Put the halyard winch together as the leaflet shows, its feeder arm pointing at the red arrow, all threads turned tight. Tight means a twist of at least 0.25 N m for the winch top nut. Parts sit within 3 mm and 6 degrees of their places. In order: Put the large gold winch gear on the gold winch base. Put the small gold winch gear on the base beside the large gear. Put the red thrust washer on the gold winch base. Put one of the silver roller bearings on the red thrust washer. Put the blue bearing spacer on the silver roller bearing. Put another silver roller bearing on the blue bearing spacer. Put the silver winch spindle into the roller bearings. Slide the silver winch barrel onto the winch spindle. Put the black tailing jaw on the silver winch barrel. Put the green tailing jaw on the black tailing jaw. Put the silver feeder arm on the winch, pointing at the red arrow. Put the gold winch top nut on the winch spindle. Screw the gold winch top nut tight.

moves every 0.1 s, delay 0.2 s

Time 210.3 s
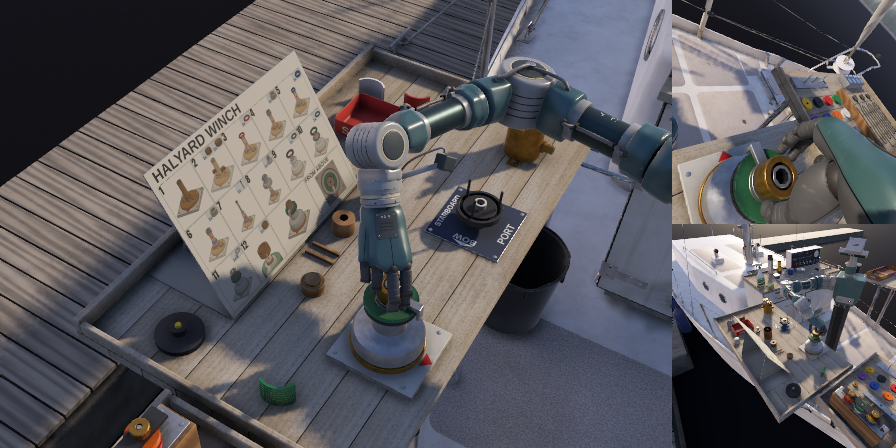C545 R525735448500600499523499403055t515512625i524581626m506581625r490540566l478539560e580698520

hold
hold
R501499498501501500500t500502500i500498500m500498500
Rt500505500i500495500m500495500
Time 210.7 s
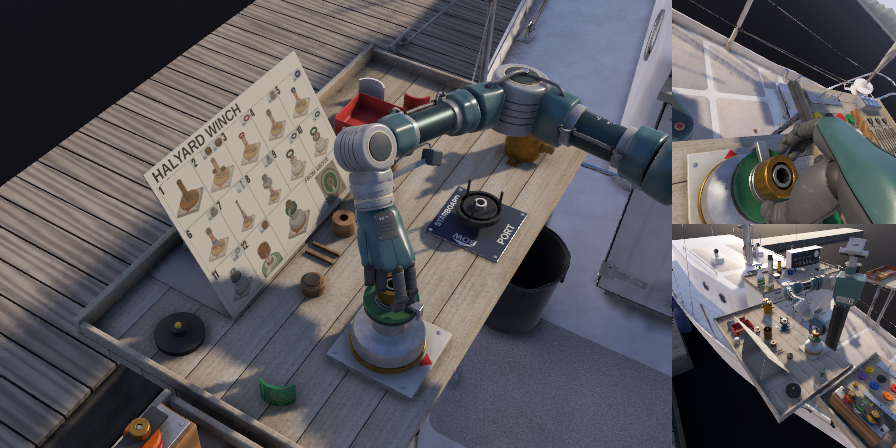C545 R525735448500600499530499404055t515512625i524581626m506581625r490540566l478539560e579699518

Rm500495500
R501500499t500504500i500495500m500495500
Rt500499500i500495500m500495500
R501500499500501500500t500499500i500494500m500495500
